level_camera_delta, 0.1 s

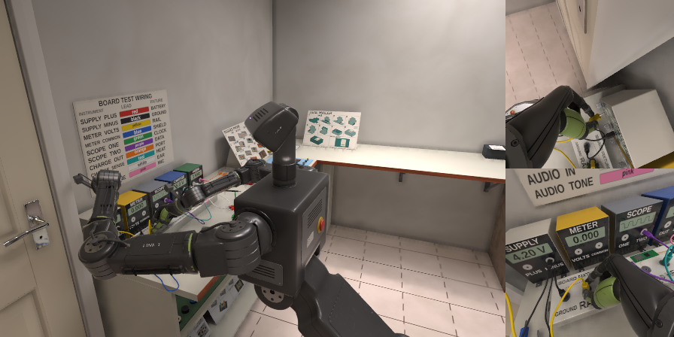R -407 612 1106, -57 71 -42, -55 5 83, 2, tips 14 35 124, 17 59 127, 6 45 63, -11 43 56, -22 42 51. L -519 535 981, -12 69 71, 31 -66 69, 1, tips 16 -35 124, 16 -58 125, 7 -45 64, -10 -43 56, -22 -42 51. Base. Camera 665, -1 32 95, 100 2 0

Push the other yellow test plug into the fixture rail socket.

R500501500500500500512t500490500i499509498m500500503r500500503l501499503 L500500500500500500499t501493498i501507498m500500499r500500500l500500500 B500500500
